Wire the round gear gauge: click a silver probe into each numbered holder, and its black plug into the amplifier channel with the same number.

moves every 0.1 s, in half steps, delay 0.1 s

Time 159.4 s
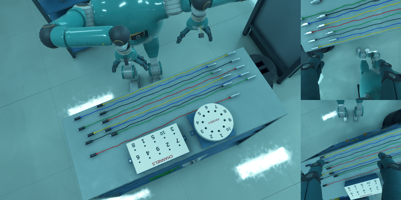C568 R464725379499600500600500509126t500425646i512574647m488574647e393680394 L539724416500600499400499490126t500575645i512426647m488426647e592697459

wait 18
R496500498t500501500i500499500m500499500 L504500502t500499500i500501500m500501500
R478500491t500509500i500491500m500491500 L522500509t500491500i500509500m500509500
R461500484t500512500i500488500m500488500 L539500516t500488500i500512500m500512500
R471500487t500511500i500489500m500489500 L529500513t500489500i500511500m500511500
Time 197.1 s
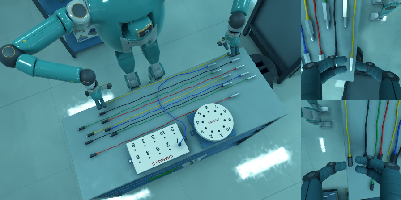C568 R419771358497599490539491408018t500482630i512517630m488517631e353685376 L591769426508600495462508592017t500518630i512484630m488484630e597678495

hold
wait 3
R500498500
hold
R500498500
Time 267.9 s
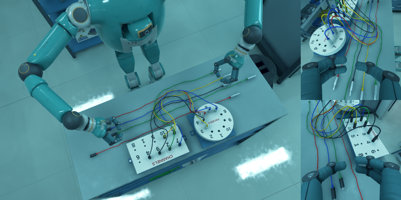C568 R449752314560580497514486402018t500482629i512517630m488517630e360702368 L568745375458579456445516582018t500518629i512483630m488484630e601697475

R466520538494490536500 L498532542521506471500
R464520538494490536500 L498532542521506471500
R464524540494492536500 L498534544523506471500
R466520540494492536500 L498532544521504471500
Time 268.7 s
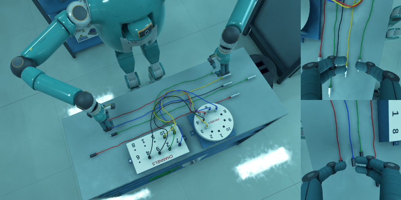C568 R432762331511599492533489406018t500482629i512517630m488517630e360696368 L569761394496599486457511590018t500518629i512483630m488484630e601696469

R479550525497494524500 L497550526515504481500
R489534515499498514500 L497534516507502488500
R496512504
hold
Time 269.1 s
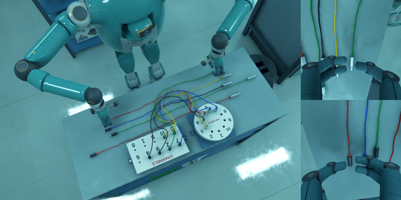C568 R428770335497599490537492408018t500482629i512517630m488517630e362699367 L568769399508600494460508591018t500518629i512483630m488484630e600699466

hold
R500500500
R500498500
Re500500496 L500498498e502502498
R500498500e498504494 Le506504498
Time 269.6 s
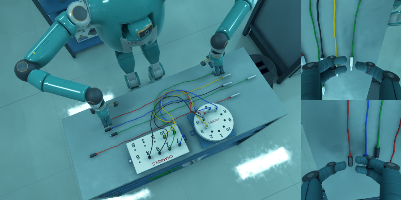C568 R428770336497599490537492408018t500482629i512517630m488517630e362699367 L568769399508600495460508591018t500518629i512483630m488484630e600700466

Re496510492 L500498500e508510498
R500494498498500500500e496512494 Le508510500
Re496516494 Le508514500
Re496518494 Le508516500
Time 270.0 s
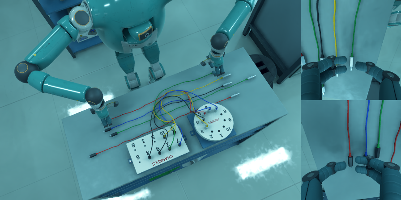C568 R428770335497599490538492408018t500482629i512517630m488517630e361701365 L568769399508600495460508591018t500518629i512483630m488484630e602702466

Re496524494 Le508520498
R500496500e496524494 L502496498e506520500
Re496526496 Le504524498
R500498500e498526496 Le504524498
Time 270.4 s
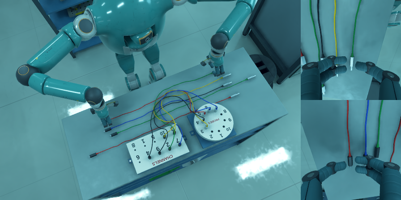C568 R428770336497599490537492408018t500482629i512517630m488517630e360707364 L568769399508600495460508591018t500518629i512483630m488484630e603707466

Re500526496 Le502524498
Re500526496 L500500500e502526500
R500500500e500522498 Le500522498
Re502524498 L500502500e502524498
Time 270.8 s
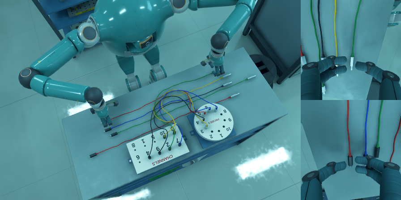C568 R428770336497599490537492408018t500482629i512517630m488517630e359712364 L568769399508600494460508591018t500518629i512483630m488484630e604712465

Re502524498 Le502524498
R500500500e502518498 Le500518498
Re502516498 L500502500
R500502500
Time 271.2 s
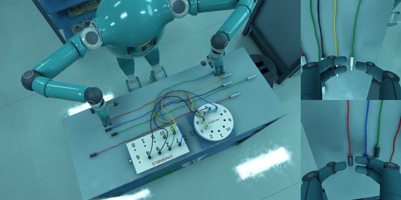C568 R428770336497599490537492408018t500482629i512517630m488517630e359717364 L568769399508600494460508591018t500518629i512483630m488484630e604716465

Re502506498 L500502498e500506498
hold
hold
hold
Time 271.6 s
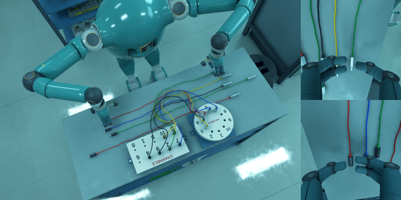C568 R428770336497599490537492408018t500482629i512517630m488517630e359718363 L568769399508600495460508591018t500518629i512483630m488484630e604717465

hold
R494522496492500496500 L504522504492500496500
R490540493486500491500 L508540508486500493500
R490538497488500493500 L507540510486500495500
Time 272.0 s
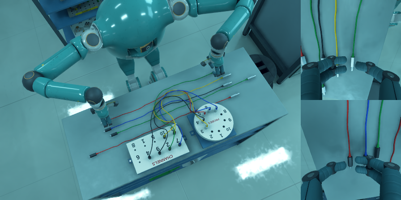C568 R428773335498599486537487408018t500482629i512517630m488517630e357717366 L569772399510599491460513591018t500518629i512483630m488484630e604716469

R496530498492500494500 L502532506492500496500
R500526498 L502526502496500498500
R500522500 L500520500
R500512500 L500512500
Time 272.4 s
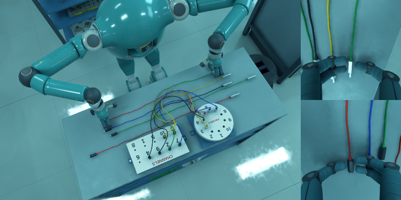C568 R427780334502598481537481409018t500482629i512517630m488517630e355717368 L570778400512598485461519590018t500518629i512483630m488484630e603715471

hold
Lt500500501
hold
Rt500504501i500496500m500496500 Lt500497501i500504500m500504500
Ri500495500m500495500 Lt500496501i500505500
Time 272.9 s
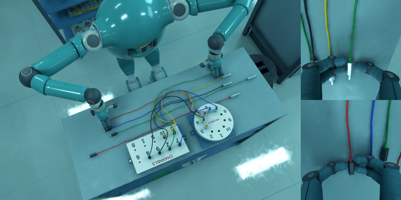C568 R427780335502598481537481409017t500483628i512516630m488517630e355717368 L570779400512598485461519590016t500517628i512483631m488484630e604716471

Rt500504501m500495500 L500502498i500505500m500505500
R500502500t500503501i500495500m500495500 Lt500497501i500505500m500505500
Rt500498501i500495500m500501500 Lt500502501i500505500m500499500
Rt500500499i500499499m500499499 Lt500501500i500500499m500501499
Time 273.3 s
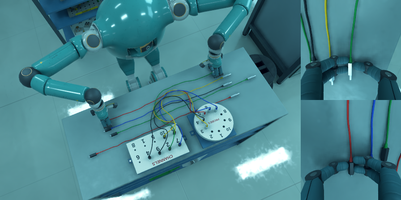C568 R427780335502598481537481409009t500486629i512512631m488513631e355717368 L570779400512598485461519590008t500514629i512489631m488488631e604716471

Rt500502498i500499498m500497498 Lt500499499i500501499m500502499
R500502500 L500500500t500498499m500503499
Ri500498499 L500500500i500502499
R500502500t500503499 Lt500498499m500503499
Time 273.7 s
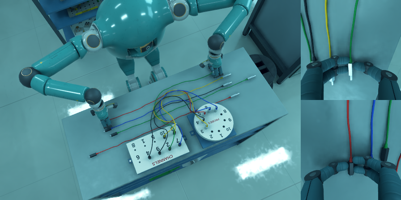C568 R427780335502598481537481409009t500486628i512512630m488512630e355717368 L570779400512598485461519590008t500514629i512489630m488488630e604716471

L500502500t500497499i500502499
R500502500
Ri500497499m500497499
Rt500503499 Lm500503499
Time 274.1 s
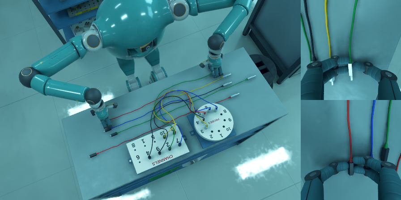C568 R427780335502598481537481409008t500487628i512512630m488512630e355717368 L570779400512598485461519590007t500513628i512490630m488488630e604716471

Rm500496499 Li500502499
R500500500 L500500500
R500492500t500504498i500496498 L500492500
R502480498500500498500t500505498i500495498m500495498 L500480498500500502500
R504460496501502488500 L502462492497502510500i500502499m500503499
R508444494505504476500t500505497i500496498m500494497 L501446486491502520500t500497499i500503499m500504499
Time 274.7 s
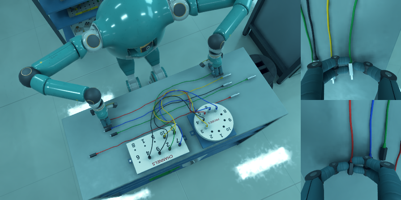C568 R427777334504598481536481409006t500487629i512510630m488511631e354714370 L570776400511598485461518590007t500513629i512490630m488489630e603713473

R515442489506504470500t500506497i500496498 L501440474487502529500t500496498m500504498
R525448485506504466500t500507497i500495498m500493497 L500440460488502531500t500495498i500503499m500505498
R533456480506506466500 L501446448488502533500i500504498
R537464478506506466500 L499450440486504533500t500494497m500506497
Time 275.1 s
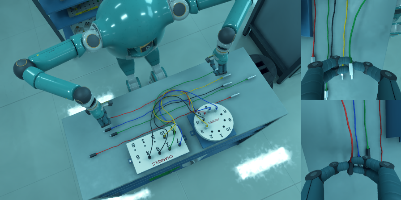C568 R432765332526595485528477407006t500488629i512509630m488511631e351709376 L569763393490597476459518589006t500513629i512491630m488489631e602709476

R539468478506506464500t500508495i500494497m500492496 L497452438486504533500i500505498
R539468478506506464500 L497454438486502533500t500493497m500507497
R539468478506506464500 L499454438488502533500t500492496
R539468478506506464500 L497454438488504533500i500506497m500508496
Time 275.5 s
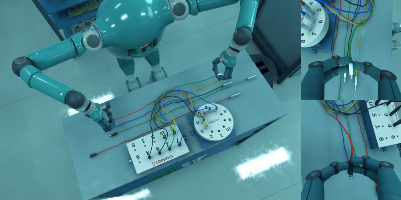C568 R441758327549586487518476405005t500488629i512508630m488511631e351708377 L568752379466588467457516589005t500513629i512492630m488489631e603715469

R539468478506506464500 L497454436486504533500t500492495
R539472478506506466500 L497456436486502533500e502524454
R541476478506506466500 L497462436486502531500e502530452
R543480478506506464500 L497468432486502531500t500491495i500506497m500509496e497534446
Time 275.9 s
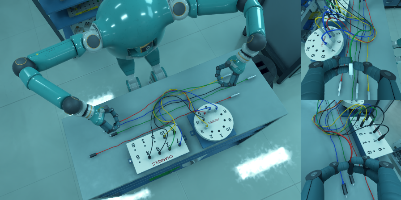C568 R450751322570571488507477403005t500488629i512508630m488511631e351710375 L567742365444573460455514588005t500512630i512492630m488489631e604722459

R549486475506506464500 L494480426488502533500e493542436
R553492471506506464500 L494488420488502533500t500490494i500507496m500510495e488544430
R557498471506506464500 L494498414486502533500t500489493i500508495m500511494
R556500469506506466500e520548467 L494502412486502533500t500488493
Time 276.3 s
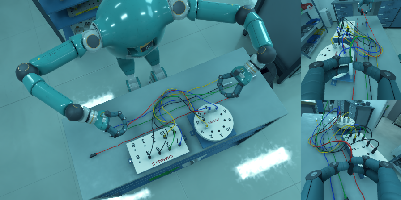C568 R462748317586550488497482402005t500488629i512508630m488511631e354718369 L566737349428553456454512588005t500512630i512492630m488489632e602731443

R556502469506506466500 L491504410486502533500t500488492i500509495m500512493
R559506471506506464500e530584464 L491508410486502531500
R559508471506506464500t500509495m500491496e533608470 L491508408486502533500
R557508471506506466500e545616474 L490508412488502531500
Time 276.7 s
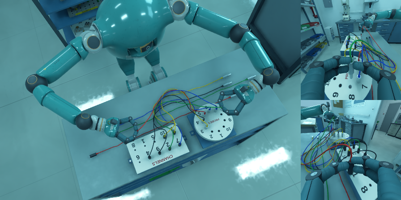C568 R475749310595527486489488401005t500488629i512508630m488511631e360735362 L564738329416529453454510588004t500512630i512493630m488489631e592740423

R559518475505506472500t500508496e551608479 L478518429489500525500
R557530481503504478500t500508495 L467532448493500518500
R546536492501502486500 L470538469495500512500
R530536496502502494500 L477536485
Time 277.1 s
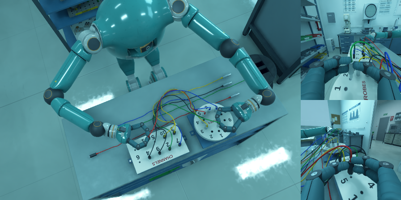C568 R487753305598508484484494401005t500488629i512508630m488511631e371755358 L558742315412510454454508589004t500512630i512493630m488489631e581745411

R514524499 L490524495
hold
hold
hold
hold
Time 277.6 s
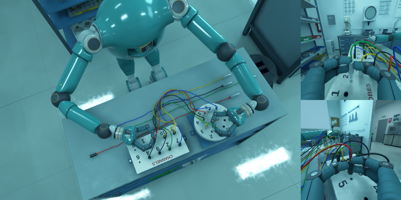C568 R490757305598507483483495402005t500488629i512508630m488511631e372758358 L556746314412509453454508588004t500512630i512493630m488489631e580746411

hold
L502500500
hold
hold
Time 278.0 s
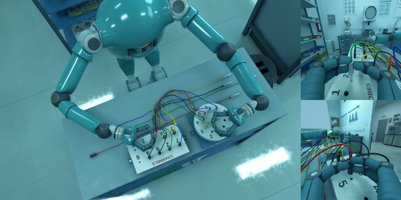C568 R490757305598507483483495402005t500488629i512508630m488511631e372758358 L557746314412509453454508588004t500512630i512493630m488489631e580746411

hold
R502506498494500502500 L498506500500500502500
R504514498490500507500 L496514502502500502500
R502516498 L496516502
R500512498496500502500 L498512500
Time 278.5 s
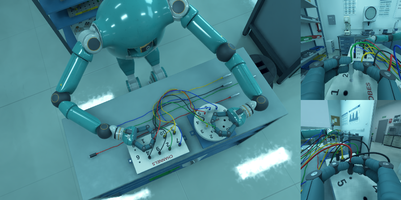C568 R490759305598509483484490402005t500488629i512508630m488511631e373758358 L556748314412509453454507588004t500512630i512493630m488489631e580748411

R500512500 L500512500
R500510500 L500514500
R500512500 L500514500
R500516500t500509495i500494497m500491495 L500518500
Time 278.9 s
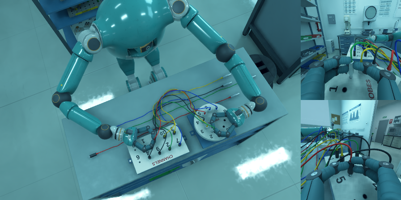C568 R490760304598509483484489402005t500488629i512508630m488511631e373759359 L556750314412509453453507588004t500512630i512493630m488489631e580749411

R498520500t500510494i500493497m500490495 L502522500
R498522500t500511493i500492496m500489494 L502526500
R500522500t500512493 L500522500
R500528498i500492496 L502528500
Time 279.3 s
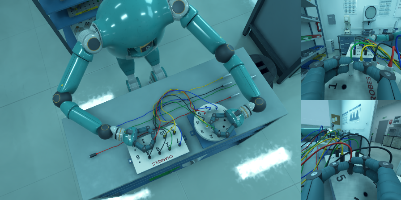C568 R490761305598508483484488402005t500488630i512508630m488511631e374761359 L556752314412508453453508588004t500512630i512493630m488489632e579750411

R500532498m500488494 L502534500
R498534498 L502538500
hold
hold
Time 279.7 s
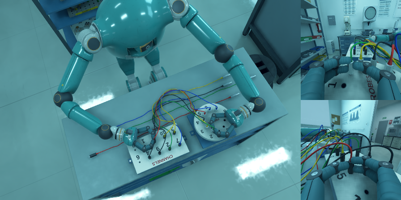C568 R490763305598508483484488402004t500488630i512508630m488511632e374762360 L556754314412507453453508588004t500512630i512493630m488489632e578750410

R500518498 L500520498
R502510498 L500512498
R502504498 L500506498
R502500498 L498502498
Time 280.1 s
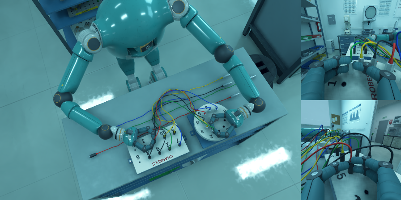C568 R490763305598509483484489402004t500488630i512508630m488511632e374761359 L556754314412508453453507588004t500512630i512493630m488489632e579750410

R502498498 L498500498
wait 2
Rt500511493i500493496m500489494 Lt500490493i500507496m500511494
Rt500505496i500499498m500496496 Lt500496496i500500498m500504496
Rt500497498i500506500m500503498 Lt500503499i500493500m500497499
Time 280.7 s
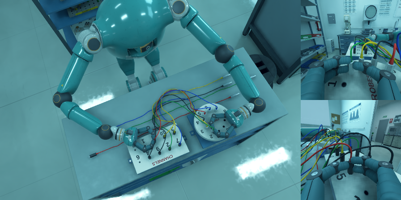C568 R490763305598509483484489402004t500488630i512508630m488511632e374761359 L556754314412509453453507588004t500512630i512493630m488489631e579750411

Rt500494500i500509501m500506499 Lt500506500i500491500m500495499
Rt500494500i500509501m500506500 Lt500506501i500491501m500494500
Ri500505501
Rt500499500m500501500 Lt500501500i500498500m500498500
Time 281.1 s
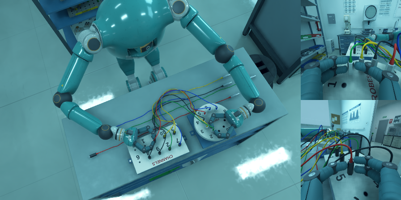C568 R490762304598509483484489402016t500483629i512516631m488516631e374761359 L556754314412509453454507588017t500517629i512484630m488484630e579750411

hold
Lm500501500
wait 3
R498494500 L502492502
R492480502 L506480504
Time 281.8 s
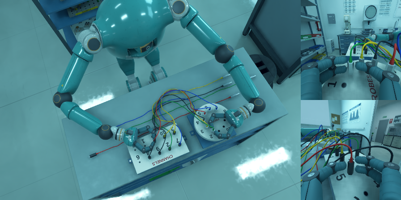C568 R490762304598509483484489402017t500482629i512517631m488517631e373760359 L556753314412509453453507588018t500518629i512483630m488484630e579750411

R480464505 L516466509
R464458506e466462508 L531458516
R456462510500498506500 L541460528502500494500
R455468512499496518500 L544468540507500484500
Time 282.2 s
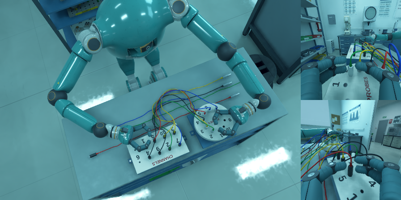C568 R484754306598511483484489402017t500482629i512517631m488517631e367752360 L562745318412511453454507588018t500518629i512483630m488484630e583746413

R459478514497494528500 L545480550511500475500e546466548
R461486514496492532500 L543486556513500471500e547462552
R461492514496492534500 L541490558514500469500e541462550
R461492514496492536500 L539492556516500467500e532460544
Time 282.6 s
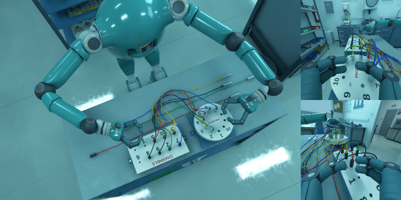C568 R474751309594533487492483402017t500482629i512517631m488517631e361735362 L571742329417533455455508589018t500518629i512483630m488484630e592738424

R463494514496492536500 L539494556516498467500e528462547
R463494514496494536500 L541492556514500467500e524456543
R463496516498494536500 L541494556514500469500e520460539
R465498514498492536500 L539496556516500469500
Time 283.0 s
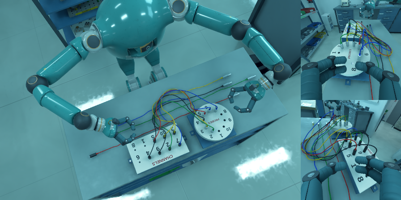C568 R466750312582556490502480402017t500482629i512517631m488517631e359723363 L580741342429557459456509589018t500518629i512483630m488484630e598729433

R465502514496492536500 L537502556516500467500
R463506514496492536500 L537510556514500467500
R463508514496492534500 L539516558514500467500
R463512514496494534500 L539524558516500467500
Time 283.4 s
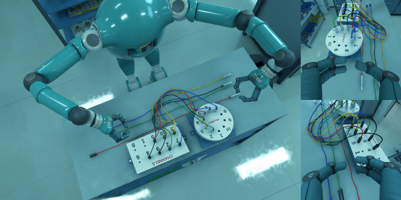C568 R457751315565576493513479403017t500482629i512517631m488517631e360718363 L589744355446577466458510590018t500518629i512483630m488484630e601723442

R463516516496494536500 L539530556516500467500
R463518516498492536500 L539532556514500469500
R463520516498492536500 L539532558514500469500
R465520514496494536500 L539532558516500467500
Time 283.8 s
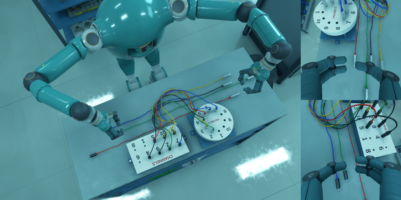C568 R448755319543590493523482404017t500482629i512517631m488517631e361717362 L598751367466591476460509591018t500518629i512483630m488484630e603720451

R465522514496494536500 L539532556516500467500
R463522516496492536500 L537532556514500467500
R465524516496492534500 L535538556514500469500
R467530514498494534500 L533542552515500471500
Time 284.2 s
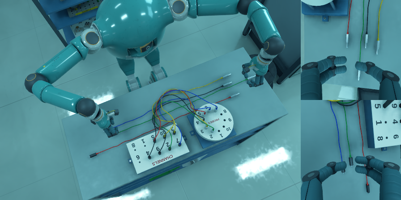C568 R439760322518598492533486406017t500482629i512517631m488517631e364717360 L606759380490599486461509592018t500518629i512483630m488484630e604717460

R469540512498494532500 L530546543513500473500
R472552509497494528500 L524550535511500477500
R482544507497496520500 L515538523507500484500
R492522504499498510500 L507518510
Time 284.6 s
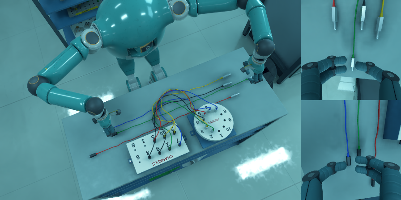C568 R433770324498599490538492408017t500482629i512517631m488517631e366719358 L612768388507600494463508592018t500518629i512483630m488484630e604717465

hold
hold
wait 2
R496518498494502494500 L502512502494498498500
R492534496486502491500 L506524504490498495500
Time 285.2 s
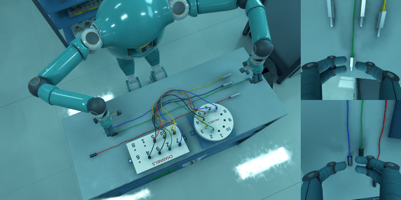C568 R433771324497599490539491408017t500482629i512517631m488517631e365719358 L612769388507600494463509592018t500518629i512483630m488484630e604716467

R492534498486502493500 L506528506488500493500
R496528500490502495500 L506526504488500495500
R498522500 L504522502492500498500
R498518500 L502516502
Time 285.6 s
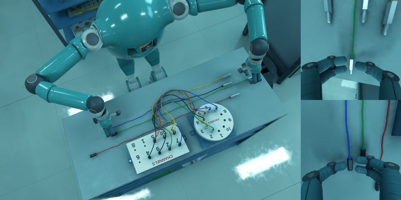C568 R431778324502598481537481409017t500482629i512517631m488517631e361720362 L614775389512598486462518591018t500518629i512483630m488484630e603715472

R498512502 L500512500
R496508506 L500512500
R496504508 L500514500
R496504508 L500512500
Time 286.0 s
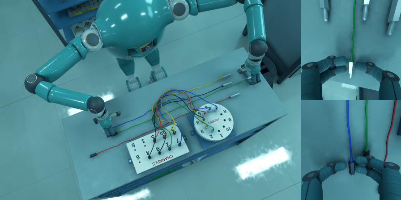C568 R431780324502598480537481409017t500483629i512517631m488517631e360720362 L614778389512598485463518591018t500518629i512483630m488484630e603715472

L500506500
hold
hold
Rt500504501i500495500m500495500 Lt500496501i500505500m500505500
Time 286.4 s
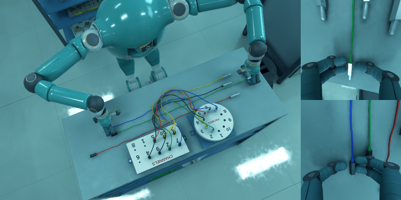C568 R431780325502598480537481409016t500483629i512517631m488517631e360720363 L614779389511598485463518591017t500517629i512483630m488484630e603715472

hold
Rt500504501i500495500m500495500 Lm500505500
Rt500503501i500495500m500499500 Lt500500501i500505500m500501500
Rt500498501i500495500 Lt500502501
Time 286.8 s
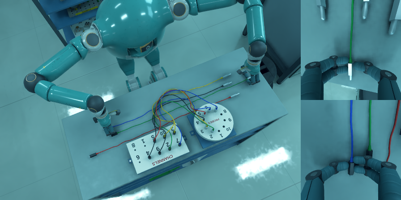C568 R431780325502598481537481409008t500487630i512512631m488513631e360720363 L614779389512598485463518591009t500514629i512488630m488487631e603715472

Rt500500499i500499499m500498499 Lt500502500i500505500
Rt500502498i500497498m500495498 Lt500501500i500499500m500501499
Lt500497499i500501499m500503499
Rt500503499 Li500501499
L500502500m500503499
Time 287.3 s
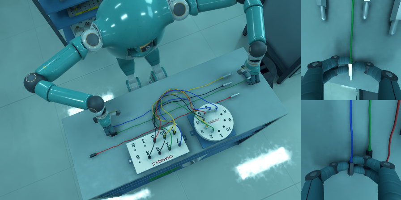C568 R431780325502598481537481409007t500487629i512510631m488512630e360720363 L614779389511598485463518591008t500514629i512490630m488488630e603715472

Li500502499m500503499
hold
hold
Lt500497499
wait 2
R500490500 L500492498
R500476498502500496500 L500476498498500502500
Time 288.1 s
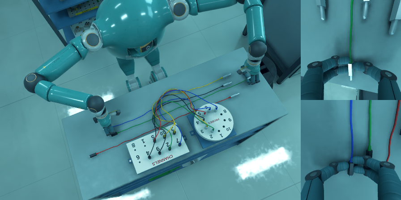C568 R431780325502598481537481409007t500487629i512510631m488512630e360719363 L614779389512598485463518591007t500513629i512490630m488488631e603715472

R504454494503502484500t500503499 L498456492493500512500i500502499m500503499
R505440490505504474500t500504498i500497498m500496498 L493440486489500523500t500497499i500503499m500504499
R511440481508504468500 L485436473488502531500m500504498
R517450473510502463500t500505498i500496498m500495498 L478438457486502535500t500496498i500504499m500505498
